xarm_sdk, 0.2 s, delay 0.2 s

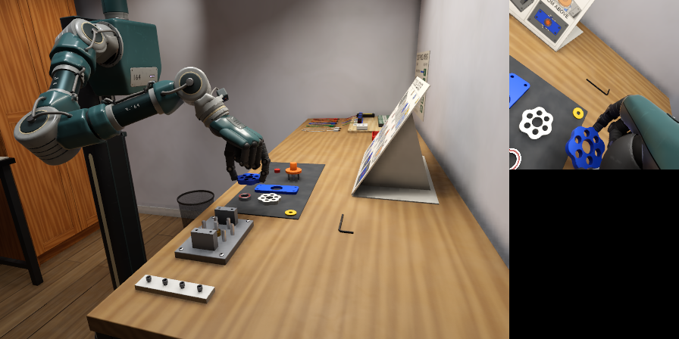R 568 -265 93, 0 0 -100, 100 2 0, 33, tips 15 15 124, 14 80 125, 7 45 63, -10 42 56, -22 42 51. Base. Camera 832 -896 318, -35 89 -30, 94 35 -6
arm.set_servo_cartesian([567.6, -264.6, 93.3, -179.8, 0.0, 91.0])
arm.set_gripper_position(290)
arm.move_thumb(15.4, 14.7, 124.4)
arm.move_index(14.3, 80.4, 125.2)
arm.move_middle(6.6, 44.6, 62.9)
arm.move_ring(-10.1, 42.2, 56.1)
arm.move_little(-21.8, 41.5, 51.2)
base.move(0.0, 0.0, 0.0)

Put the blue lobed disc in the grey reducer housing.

arm.set_servo_cartesian([553.6, -361.8, 90.6, -179.7, 0.0, 91.0])
arm.set_gripper_position(154)
arm.move_thumb(16.1, 28.7, 122.6)
arm.move_index(15.9, 65.1, 123.3)
arm.move_middle(6.6, 44.7, 62.9)
arm.move_ring(-10.5, 41.7, 56.5)
arm.move_little(-21.3, 41.1, 51.5)
base.move(-0.2, -0.2, 0.0)
